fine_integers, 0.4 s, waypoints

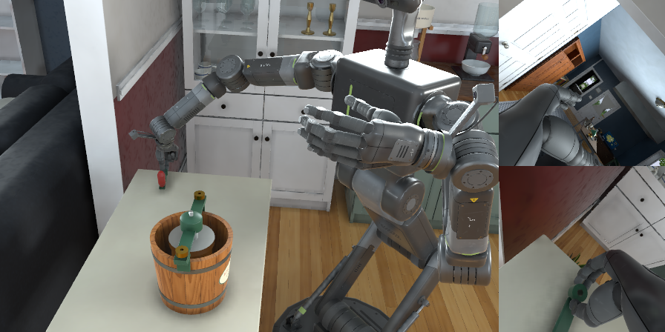R 366 -665 36, 7 12 -99, -50 -86 -13, 21, tips 15 29 124, 23 65 125, 6 65 124, -10 41 57, -22 41 52. L 504 300 680, 25 -96 16, -96 -27 -11, 96, tips 15 12 123, 21 -106 124, 4 -106 125, -13 -107 122, -28 -104 102. Base. Camera 990 786 964, -49 -71 -50, -83 55 4
36642,-66480,3584,-29061,7854,-525,2134,1536,2886,12354,2331,6508,12487,567,6533,12446,-978,4117,5722,-2176,4116,5175,50445,29987,67955,12241,-10570,15615,9600,1503,1196,12309,2110,-10566,12424,398,-10619,12530,-1255,-10690,12154,-2815,-10437,10222,0,0,0

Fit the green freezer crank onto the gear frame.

38112,-61569,10341,-29670,4528,-312,700,1619,4242,11940,2251,5851,12371,629,5876,12246,-978,4217,5622,-2149,4129,5139,50337,30052,67983,12240,-10547,15650,9600,1500,1194,12310,2112,-10562,12425,398,-10616,12531,-1257,-10691,12154,-2816,-10435,10223,40,64,1
